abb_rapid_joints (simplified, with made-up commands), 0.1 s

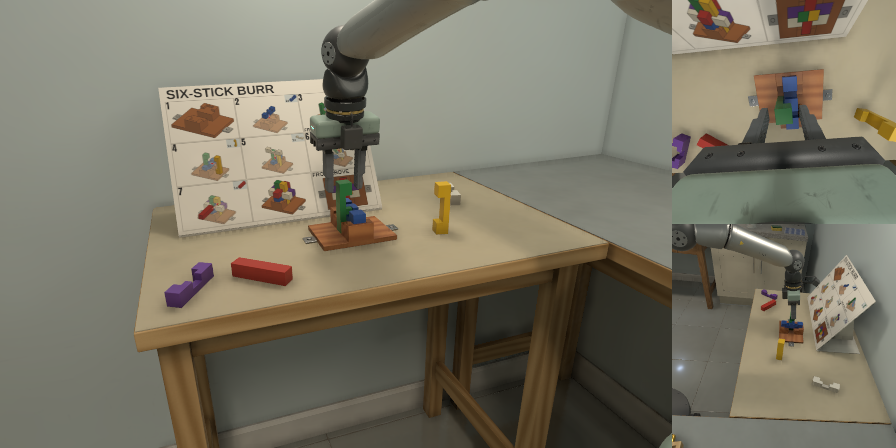R joints -13 59 9 54 -12 61 22, 732 195 104, 13 -1 -99, 0 -100 1, 44. Torso joints 506. Camera -19 448 335, 89 -28 -37, -31 -95 -3
MoveAbsJ [-12.5,58.5,9.0,53.6,-11.5,61.5,21.8], v10, fine, tool0;
g_MoveTo 43.6;
Set_torso [506.2];

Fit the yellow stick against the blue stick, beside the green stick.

MoveAbsJ [-11.6,55.9,9.8,55.0,-11.5,62.7,18.9], v150, fine, tool0;
